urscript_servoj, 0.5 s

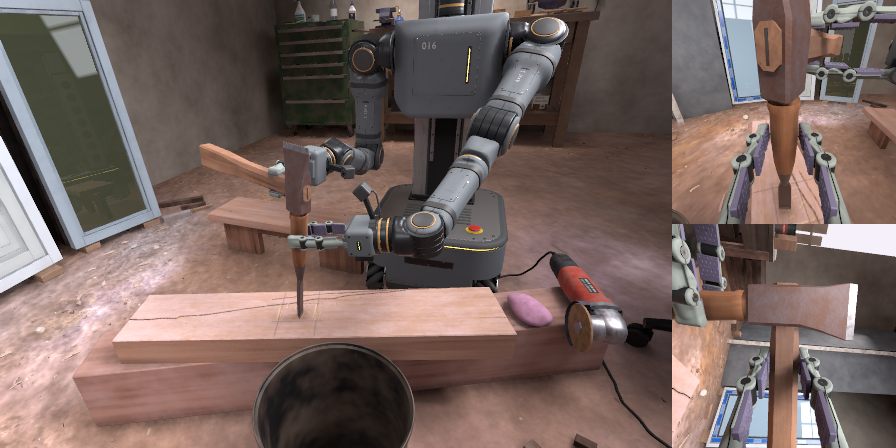R joints -12 3 122 -26 -21 -67, 576 -258 520, 99 -15 3, -2 8 100, 32. L joints 50 -18 21 79 -67 75, 609 -203 424, 8 -99 -9, -100 -9 2, 38. Torso joints 204. Camera 1164 88 741, -84 -33 -43, -34 94 -5
servoj([-0.2077, 0.0474, 2.1378, -0.4600, -0.3700, -1.1733]) # right
rq_move(179) # right
servoj([0.8699, -0.3225, 0.3745, 1.3865, -1.1656, 1.3022]) # left
rq_move(164) # left
set_torso([0.204])

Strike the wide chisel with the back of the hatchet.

servoj([-0.2061, 0.0632, 2.1308, -0.4864, -0.3785, -1.1406]) # right
rq_move(255) # right
servoj([0.8693, -0.3231, 0.3779, 1.3839, -1.1655, 1.3065]) # left
rq_move(255) # left
